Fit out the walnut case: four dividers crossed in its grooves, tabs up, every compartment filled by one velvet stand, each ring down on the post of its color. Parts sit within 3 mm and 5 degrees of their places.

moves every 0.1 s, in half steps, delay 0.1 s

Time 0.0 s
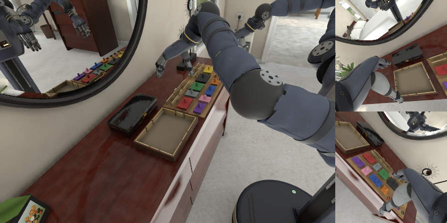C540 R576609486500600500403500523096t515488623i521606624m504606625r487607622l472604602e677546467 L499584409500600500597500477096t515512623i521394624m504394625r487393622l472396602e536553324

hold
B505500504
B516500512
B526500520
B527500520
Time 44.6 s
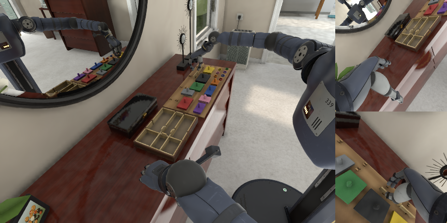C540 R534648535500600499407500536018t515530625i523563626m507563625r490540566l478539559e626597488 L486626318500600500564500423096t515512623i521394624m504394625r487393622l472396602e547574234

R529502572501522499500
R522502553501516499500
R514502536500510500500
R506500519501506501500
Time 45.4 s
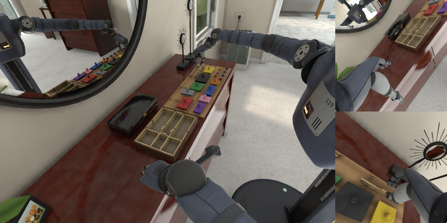C540 R540648548500600500412500548018t515530625i523563626m507563625r490540566l478539559e624599488 L486626318500600500564500423096t515512623i521394624m504394625r487393622l472396602e547574235

hold
R500502500
R500512500
R500526500501500501500
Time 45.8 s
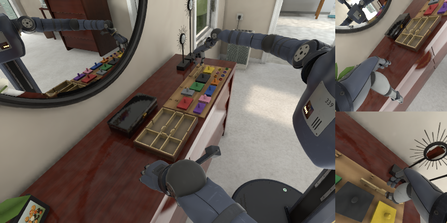C540 R540649548500600500412500548018t515530625i523563626m507563625r490540566l478539559e623599488 L486626318500600500564500423096t515512623i521394624m504394625r487393622l472396602e547574235

R500534500
R500534500
R500530500
R500524500501500501500
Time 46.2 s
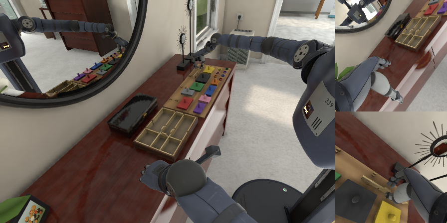C540 R540656548499600500412499548018t515530625i523563626m507563625r490540566l478539559e623602487 L486626318500600500564500423096t515512623i521394624m504394625r487393622l472396602e547574235

R500512500
hold
hold
R500500500t500507500i500494500m500495500
hold
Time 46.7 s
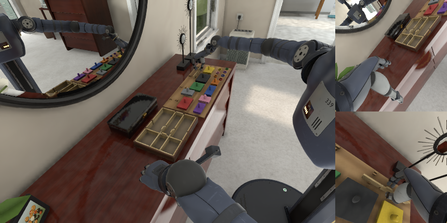C540 R539658548499600501412499548015t515532625i524562626m507562626r490540566l478539559e623603487 L486626318500600500564500423096t515512623i521394624m504394625r487393622l472396602e547574235

Rt500507500i500493500m500494500
Rt500506500i500493500m500494500
Rt500506500i500493500m500494500
Rt500502499i500498499m500494499
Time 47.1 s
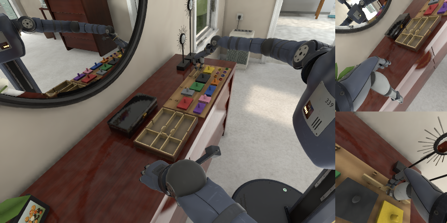C540 R539658548499600501412499548002t515538626i524555627m507555626r490540566l478539559e623603487 L486626318500600500564500423096t515512623i521394624m504394625r487393622l472396602e547574235

Rt501509497i499496498m499498498
Rt501514495i499495497m499497497r500500497l501501498
hold
Rt501512496r500500497l501501497
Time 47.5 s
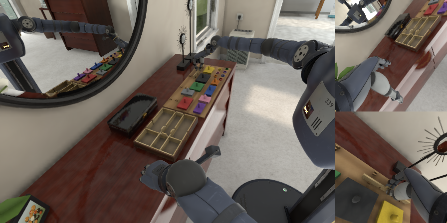C540 R539658548499600501412499548001t515539625i525554626m506555625r490540564l479540558e623603487 L486626318500600500564500423096t515512623i521394624m504394625r487393622l472396602e547574235

Ri498494498r500500497
Rl500500498
Rr500500497l500500498
R500492500
R500480500r500500497l500501498
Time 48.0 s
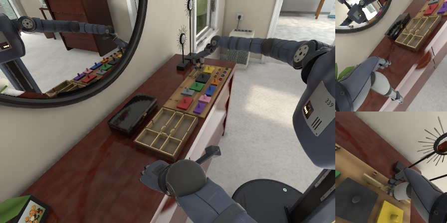C540 R539658548499600501412499548001t515539625i524555626m506555625r490540560l479540554e623603487 L486626318500600500564500423096t515512623i521394624m504394625r487393622l472396602e547574235

R499462496
R496446487500496500500r499501498l500501498
R487446466500488500500e515464508
R475462433500478500500
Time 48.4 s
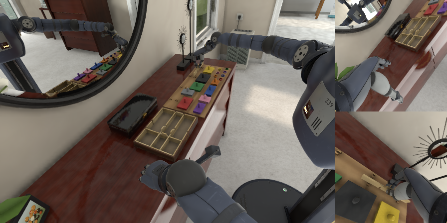C540 R539649546498600501411498546001t514539625i524555626m506556625r490541557l478541552e626597488 L486626318500600500564500423096t515512623i521394624m504394625r487393622l472396602e547574235

R466480411500470500500r500501499l500501499
R462492401499466499500
R461498397499466499500
R460502395500466500500m500495498r500502499
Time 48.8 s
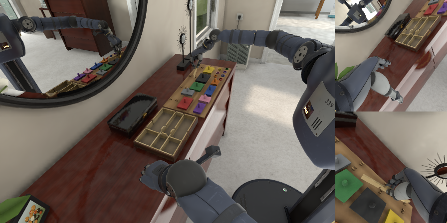C540 R531645527499600501403499526001t514539625i524554626m506556625r490542556l478542551e628595489 L486625318500600500564500423096t515512623i521394624m504394625r487393622l472396602e547574235

R461502397500466500500
R461502397499464501500
R460502395499464501500
R460502395500466500500
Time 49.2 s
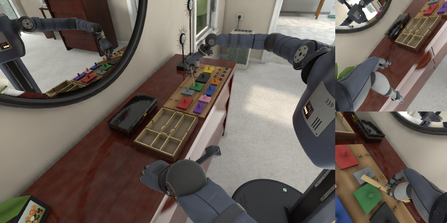C540 R523645504499600501400499500001t514539625i524554626m507556625r490543556l478542551e624601488 L486625318500600500564500423096t515512623i521394624m504394625r487393622l472396602e547574235

R459502398500466500500
R461502397500464500500
R461502397500464500500
R460502395500466500500
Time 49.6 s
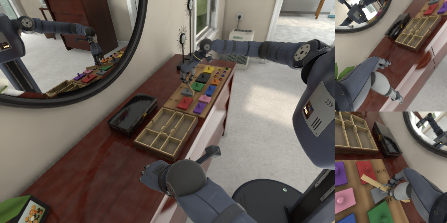C540 R514646482499600501404499473001t514539625i524554626m507556625r490543556l478542551e614609485 L486626318500600500564500423096t515512623i521394624m504394625r487393622l472396602e547574235

R460502395500466500500
R461500397500466500500
R461502397500466500500
R461502397499466501500
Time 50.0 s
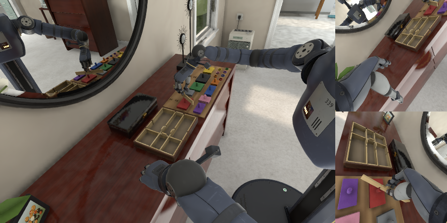C540 R505646459499600501414499450001t514539625i524554626m507556626r490543556l478542551e600616479 L486626318500600500564500423096t515512623i521394624m504394625r487393622l472396602e547574235

R461502397497466500500
R461502397500464500500
R461502397500464500500t503511497
R461500397500466500500
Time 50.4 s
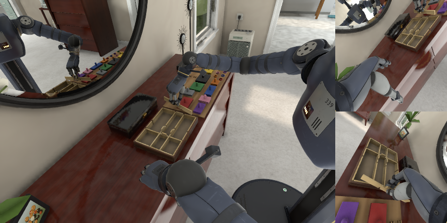C540 R497647436499600501430499429001t515539625i524554626m507556626r490543556l478542551e584621470 L486626318500600500564500423096t515512623i521394624m504394625r487393622l472396602e547574235

R463500405500470500500
R469500417500472500500
R475502436500478500500
R483500456500486503500
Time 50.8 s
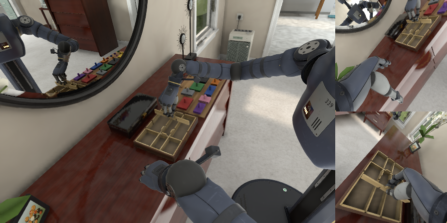C540 R489647417499600500448500415001t515539625i524555626m507556626r490543556l478542551e571621460 L486626318500600500564500423096t515512623i521394624m504394625r487393622l472396602e547574235

R490500474500492503500
R496498490500496500500
hold
hold
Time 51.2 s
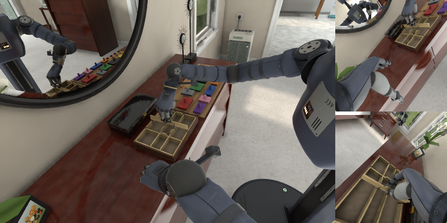C540 R487647412499600501453500412001t515539625i524555626m507556626r490543556l478542551e569621457 L486626318500600500564500423096t515512623i521394624m504394625r487393622l472396602e547574235

hold
R501504501497506506500
R503508500494508508500
R503510500497506506500
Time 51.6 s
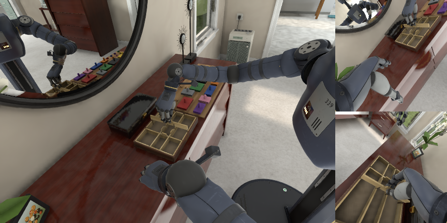C540 R488648412496600498450496414001t515539625i524555626m507556626r490543556l478542551e571622458 L486626318500600500564500423096t515512623i521394624m504394625r487393622l472396602e547574235

R501510501500502503500
R500512500500500503500
R501512499501500504500
R504510499
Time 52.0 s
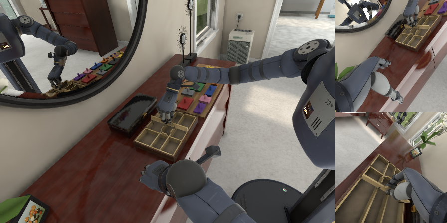C540 R488650412493600499449495414001t515539625i524555626m507556626r490543556l478542551e573624459 L486626318500600500564500423096t515512623i521394624m504394625r487393622l472396602e547574235

R506508497501500501500
R501508499500500500500
R500508500499500496500
R499508501
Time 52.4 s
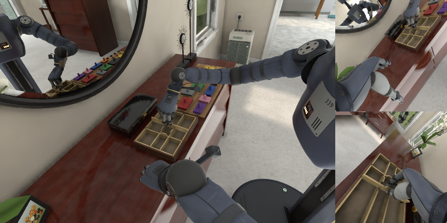C540 R488652412494600499449496414001t515539625i524555626m507556626r490543556l478542551e573625459 L486626318500600500564500423096t515512623i521394624m504394625r487393622l472396602e547574235

R499508501499500496500
R500504500497500497500
hold
hold
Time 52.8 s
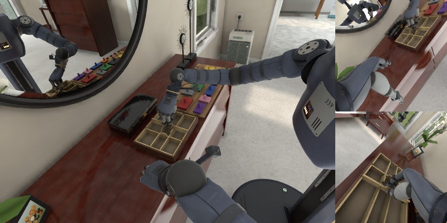C540 R488653412496600497449495414001t515539625i524555626m507556626r490543556l478542551e573625458 L486626318500600500564500423096t515512623i521394624m504394625r487393622l472396602e547574235

R500500500
hold
R499502501
R499506501500500497500
R499512501499500496500
R499516501
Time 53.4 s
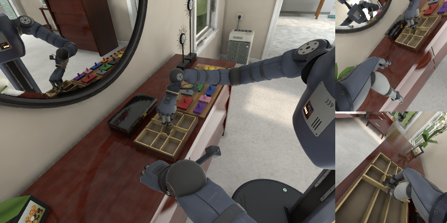C540 R488654412497600497449496414001t515539625i524555626m507556626r490543556l478542551e572625457 L486626318500600500564500423096t515512623i521394624m504394625r487393622l472396602e547574235

R500518500
R500516500
R500510500
hold
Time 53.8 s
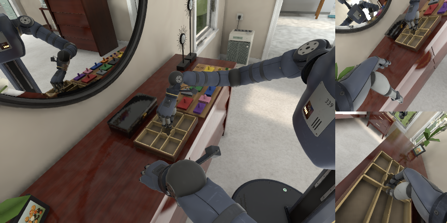C540 R488658412498600497449496414001t515539625i524555626m507555626r490543556l478542551e573626457 L486626318500600500564500423096t515512623i521394624m504394625r487393622l472396602e547574235

hold
R500500500t501506498i499497499m500497499
Rt501500500i500500501m500499500e500494506
R500498500t500499500i500502500m500502500
R500494500t500497500i500503500m500503500
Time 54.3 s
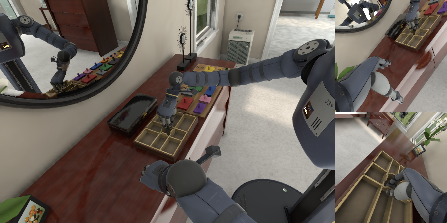C540 R488658412498600497449496414003t515538625i524556627m507556626r490543556l478542551e573625458 L486626318500600500564500423096t515512623i521394624m504394625r487393622l472396602e547574235

R500482500t500497500i500505500m500504500
R501466501500502500500t500501500i500499500m500499500
R510454507500510500500t500494499i500505499m500506499r500498504l501498503
R519452518500520500500t500492499i500506499r500499503l501497504
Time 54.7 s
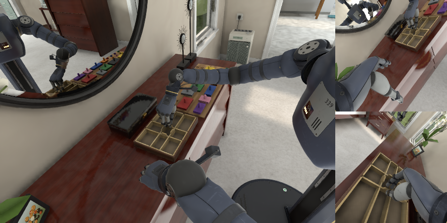C540 R488651413497600497446496416008t515536625i524558626m507559625r490543557l478542552e573623459 L486626318500600500564500423096t515512623i521394624m504394625r487393622l472396602e547574235

R529464525499530499500m499506500r500498506l500499503
R534480528499536499500t500496500r500499504l500499502
R536492529499538499500t500499500r500500504l500500502
R536496532500538497500r500500502
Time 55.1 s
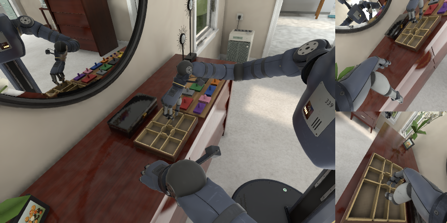C540 R495646419497600497427496432022t515528624i524565626m506565625r490541563l478540556e582623467 L486626318500600500564500423096t515512623i521394624m504394625r487393622l472396602e547574235

R536500532501536499500r500500502l500500502
R534500531500538500500r500500502
R536502529499538499500r500500502l500500502
R537502531500538497500r500499501
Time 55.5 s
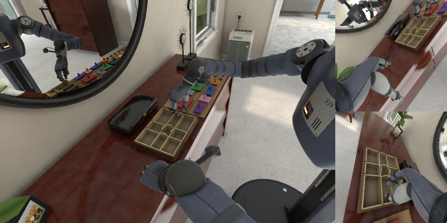C540 R503646426497600498411497455022t515528624i524565626m506565625r490541565l478540558e593623473 L486626318500600500564500423096t515512623i521394624m504394625r487393622l472396602e547574235

R537502531501538499500r500499501
R536502529501538499500
R534502531500538497500l501499501
R536504532499538499500
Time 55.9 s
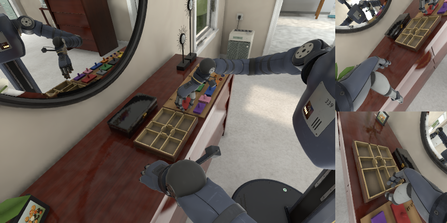C540 R511647432498600499402498483022t515528624i524565626m506565625r490540566l478539559e602622476 L486626318500600500564500423096t515512623i521394624m504394625r487393622l472396602e547574235

R537504531499538499500
R536504529500536497500
R534502531501538499500
R534502531501538499500
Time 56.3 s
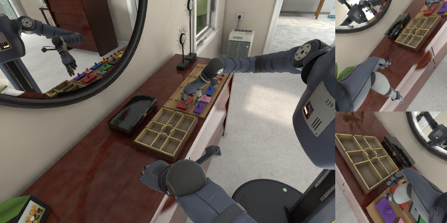C540 R518647439498600499401499511022t515528624i524565626m506565625r490540566l479539560e609621479 L486626318500600500564500423096t515512623i521394624m504394625r487393622l472396602e547574235

R537502531500538497500
R536504529500536497500
R530502526501532499500
R525502523501528499500
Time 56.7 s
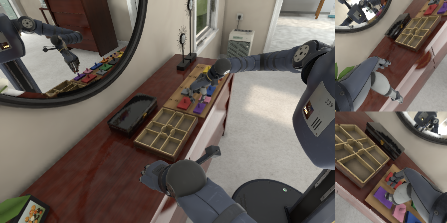C540 R526648446499600499407499537022t515528624i524565626m506565625r490540566l479539560e615619481 L486625318500600500564500423096t515512623i521394624m504394625r487393622l472396602e547574235

R518502516500520500500
R512502510499512499500
R507500504501506499500
R501500501501502499500
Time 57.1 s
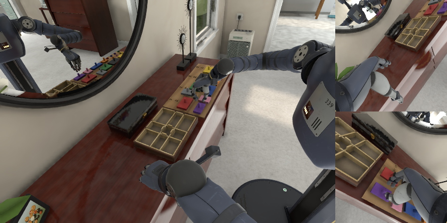C540 R529648448499600500412500547022t515528624i524565626m506565625r490540566l479539560e617619481 L486625318500600500564500423096t515512623i521394624m504394625r487393622l472396602e547574235

R500500500
hold
R500502500
R500518500
R499536501
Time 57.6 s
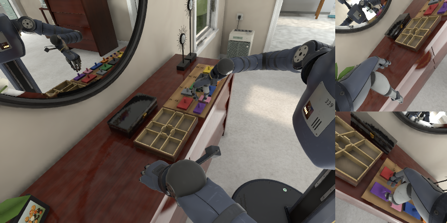C540 R529649448500600500412500547022t515528624i524565626m506565625r490540566l479539560e617619481 L486625318500600500564500423096t515512623i521394624m504394625r487393622l472396602e547574235

R499540501
R499532501
R500518500
R501506499
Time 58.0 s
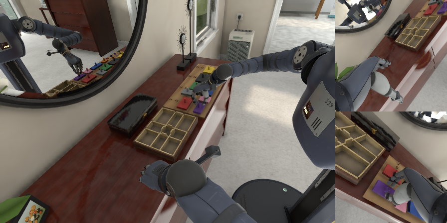C540 R528656449500600500412500547022t515528624i524565626m506565625r490540566l479539560e619621480 L486626318500600500564500423096t515512623i521394624m504394625r487393622l472396602e547574235

hold
Rt500504500i500495500m500496500
Rt500505500i500494500m500495500
Rt500505500i500494500m500495500
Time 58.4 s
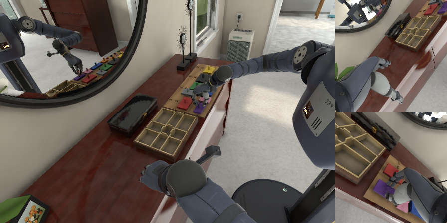C540 R529657448500600500412500547017t515530624i524562626m506563626r490540566l479539560e619621480 L486626318500600500564500423096t515512623i521394624m504394625r487393622l472396602e547574235

Rt500505500i499494500m500495500
Rt500504500i499494500m500495500
Ri500496500m500495500
Ri500497499m500499499
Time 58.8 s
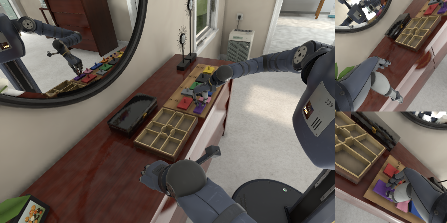C540 R529656448500600500412500547008t515534625i524557627m506557626r490540566l479539560e619621480 L486626318500600500564500423096t515512623i521394624m504394625r487393622l472396602e547574235

Rt501507498i499495498m500498498r500500499l500500499
Rt501512496i498494497m500496497r500500497l500500497
Rt501514495i498493497l501500497
Rt501512496m500495498r500500497
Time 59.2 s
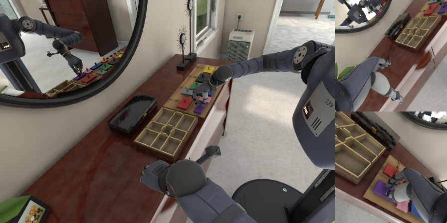C540 R529657448500600500412500547006t515535624i524556626m506557625r490540564l479539558e619621480 L486626318500600500564500423096t515512623i521394624m504394625r487393622l472396602e547574235

Rr500500497l501501497
Rr500500497
hold
Rr500500497l500500498
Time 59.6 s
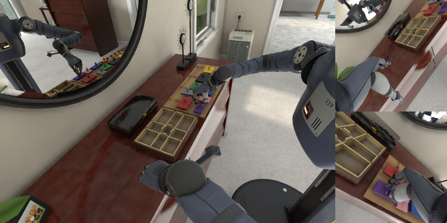C540 R529657448500600500412500547006t515536624i524556626m506557625r491540561l479540554e619621480 L486626318500600500564500423096t515512623i521394624m504394625r487393622l472396602e547574235

R500498500
R500488500
R499474499t502511497r499501498l500501499
R496456496
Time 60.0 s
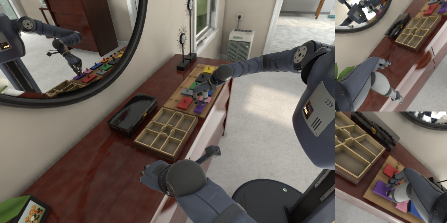C540 R529654448500600500412500547006t515536624i524556626m506557625r490540558l479540552e618621480 L486626318500600500564500423096t515512623i521394624m504394625r487393622l472396602e547574235

R489442488
R469448466499500499500t502512496r500501499l500501499
R448464445499502496500
R433482428497500494500
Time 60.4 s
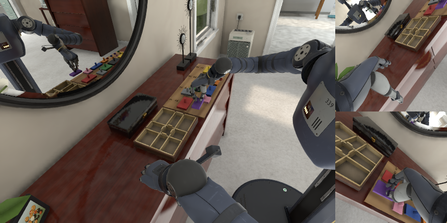C540 R522644442501600499412501548006t515536624i524556626m506557625r490541557l478542551e604624476 L486625318500600500564500423096t515512623i521394624m504394625r487393622l472396602e547574235

R429492421496500496500r500502499
R429500421497500497500
R430502423497500497500e409508438
R429504421497500497500e414500435
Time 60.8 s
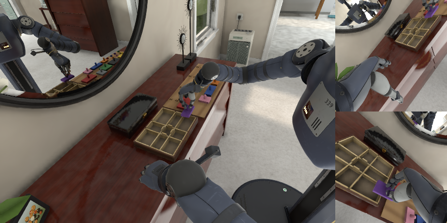C540 R507643425505600497412506548006t515536624i524556626m506557625r490543556l478542551e582629462 L486626318500600500564500423096t515512623i521394624m504394625r487393622l472396602e547574235

R428504420497500497500
R428504420497500497500
R429502421497500497500
R430502423497500497500
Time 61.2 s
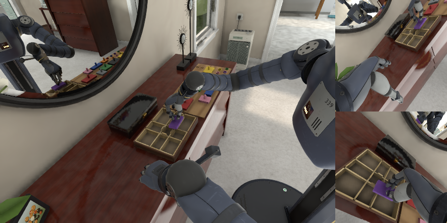C540 R491644407508600495412509547006t515536624i524556626m506557625r490543556l478542551e565628446 L486626318500600500564500423096t515512623i521394624m504394625r487393622l472396602e547574235

R432504424496500498500
R440504433e452472440
R449502446499500499500e459462459
R462502462e471468472
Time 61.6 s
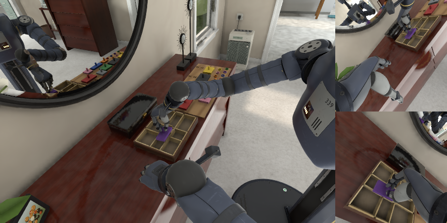C540 R478644393510599494413512547006t515536624i524556626m506557625r490543556l478542551e554621433 L486626318500600500564500423096t515512623i521394624m504394625r487393622l472396602e547574235

R477502475497500500500
R489500488
hold
hold
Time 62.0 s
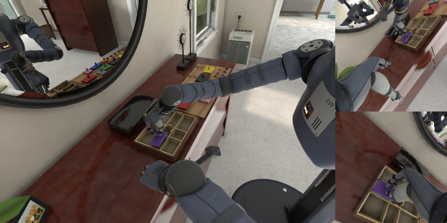C540 R475645389511599493413513547006t515536624i524556626m506557625r490543556l478542551e552619430 L486626318500600500564500423096t515512623i521394624m504394625r487393622l472396602e547574235

hold
R501502501501508501500
R501504501504512502500
R500506500504508502500
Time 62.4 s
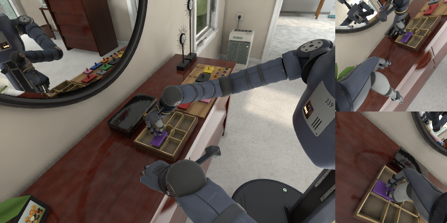C540 R475645389509599493415512551006t515536624i524556626m506557625r490543556l478542551e552619429 L486626318500600500564500423096t515512623i521394624m504394625r487393622l472396602e547574235

R500508500
R501510501
R501512501
R501510504
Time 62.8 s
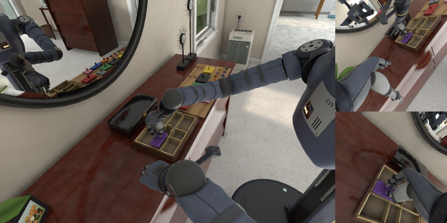C540 R475647389509599494415511552006t515536624i524556626m506557625r490543556l478542551e552620429 L486626318500600500564500423096t515512623i521394624m504394625r487393622l472396602e547574235

R503508506
R503510503
R500512500t503512496
R496510501
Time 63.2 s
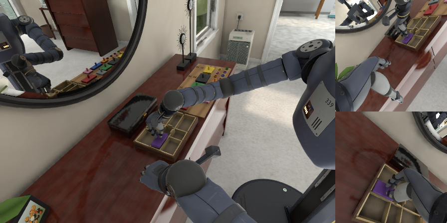C540 R475650390509599494415511552006t515536624i524556626m506557625r490543556l478542551e553621429 L486626318500600500564500423096t515512623i521394624m504394625r487393622l472396602e547574235

R496508501
R501510499504500507500
R506516497509500513500
R509520497509500516500
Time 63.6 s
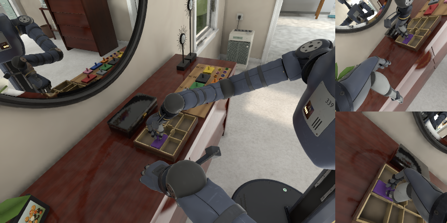C540 R475652390504600497415505552006t515536624i524556626m506556625r490543556l478542551e554623429 L486626318500600500564500423096t515512623i521394624m504394625r487393622l472396602e547574235

R507522496507500513500
R506520497504500507500
R501516499
R500510500
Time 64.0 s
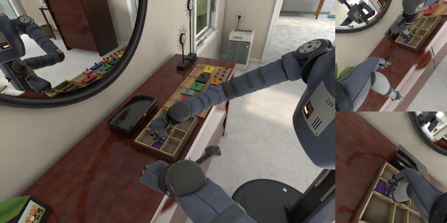C540 R476656389498600501415498552006t515536624i524556626m506556625r490543556l478542551e556626430 L486626318500600500564500423096t515512623i521394624m504394625r487393622l472396602e547574235

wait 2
Rt502509497i499495498m499496498
R500498500t501503499i500498499m500499499
R500496500t500499500i500501500m500501500
R500494500
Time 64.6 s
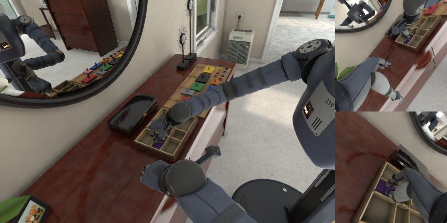C540 R476656389498600501415498552007t515535624i524556626m506557625r490543556l478542551e556626430 L486626318500600500564500423096t515512623i521394624m504394625r487393622l472396602e547574235

R501480501t500498500i499502500m500502500
R503464506t500497500i500503500m500503500
R512454524t500494500i500508500m500507500r500499502l500499501e498482527
R524454549t500496500i500508500m500507500r500497503l501497503
